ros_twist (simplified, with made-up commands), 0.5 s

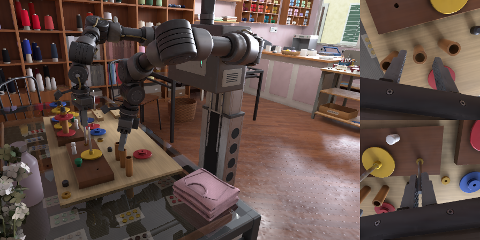R 585 -126 148, 0 0 -100, 8 -100 0, 7. L 506 74 114, 17 -11 -98, -55 -84 0, 47. Base. Camera 855 878 548, -57 -74 -36, -80 60 4

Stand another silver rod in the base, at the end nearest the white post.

right_twist: {linear: {x: 0.001, y: 0.000, z: 0.006}, angular: {x: 0.00, y: 0.00, z: 0.00}}
right_gripper: {position: 0.000}
left_twist: {linear: {x: 0.000, y: 0.000, z: 0.000}, angular: {x: 0.00, y: 0.00, z: 0.00}}
left_gripper: {position: 0.047}
cmd_vel: {linear: {x: 0.000, y: 0.000}, angular: {z: 0.000}}
